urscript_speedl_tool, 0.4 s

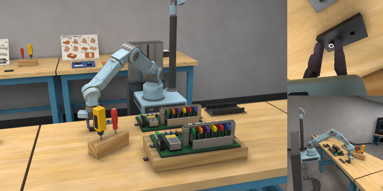R -283 661 1389, -1 100 1, 100 1 -5, 23. Base. Camera 686, -1 33 94, 100 2 0

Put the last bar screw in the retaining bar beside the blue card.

speedl(in_tool([0.000, -0.001, 0.001, 0.00, 0.00, 0.00]), a=5)
rq_move(255)
set_base([0.000, 0.000, 0.000])
